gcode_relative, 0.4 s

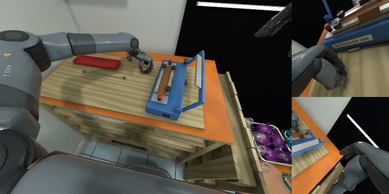R 522 -303 320, 0 0 -100, 97 26 0, 96, tips 17 -13 122, 29 106 123, 6 107 125, -18 107 121. L 660 121 30, 0 0 -100, -48 88 0, 18, tips 17 -29 123, 25 -64 125, 6 -63 124, -14 -43 56. Base. Camera 123 14 482, 59 12 -80, 19 -98 0

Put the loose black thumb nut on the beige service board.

T2 G91 G1 X0.0 Y0.0 Z0.0 A0.0 B0.0 C-0.3 S26.9
T2 M100 (thumb) -0.3 5.9 0.2
T2 M100 (index) 0.7 -6.1 0.0
T2 M100 (middle) 0.0 -6.1 0.2
T2 M100 (ring) 0.0 1.0 2.0
